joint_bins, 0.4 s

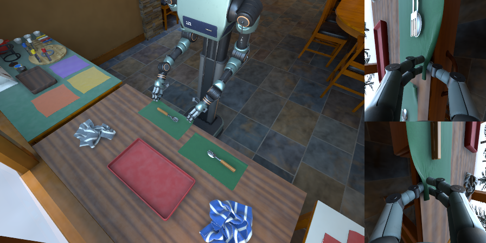R joints -31 -7 104 23 -32 -26, 386 -153 802, 69 23 -69, 71 -1 71, 1, tips 0 -8 144, 12 10 145, -12 10 146. L joints -30 -6 104 26 -33 -28, 390 149 802, 68 -26 -68, -71 1 -71, 0, tips 0 8 143, 12 -9 145, -12 -9 145. Torso joints 821. Base. Camera 1008 561 1724, -49 -38 -78, -61 79 0

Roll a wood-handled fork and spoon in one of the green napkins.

128 128 128 128 128 128 0 128 132 126 128 124 127 128 124 127 128 128 127 128 128 128 0 128 122 125 128 133 126 128 134 125 128 128 128 128
